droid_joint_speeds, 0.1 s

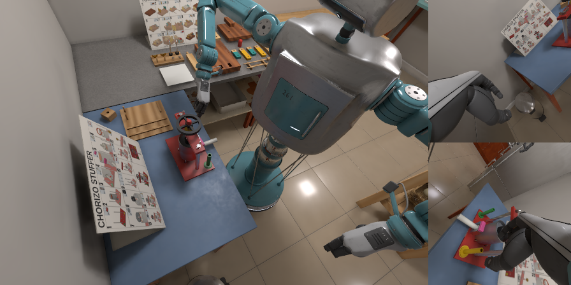R joints 38 100 -65 142 43 -27 7, 333 -312 183, 27 -17 -95, 57 82 2, 35, tips 15 12 124, 16 81 126, 6 44 74. L joints 91 82 -80 120 84 -59 14, 448 334 303, 1 1 -100, -90 43 0, 19, tips 15 -23 124, 16 -70 125, 6 -44 74. Torso joints 352. Base. Camera 754 120 840, -45 -33 -83, -70 71 10

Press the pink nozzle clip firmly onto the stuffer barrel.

[-0.14, -0.91, -0.11, -0.28, -0.72, -0.28, -0.26, 0.64, 0.000, 0.000, 0.000, 0.000, 0.000, 0.000, 0.000, 0.000, 0.000, 0.00, 0.01, 0.00, 0.01, 0.00, 0.00, 0.00, 0.81, 0.000, 0.000, 0.000, 0.000, 0.000, 0.000, 0.000, 0.000, 0.000, 0.000, 0.000, 0.000, 0.00]
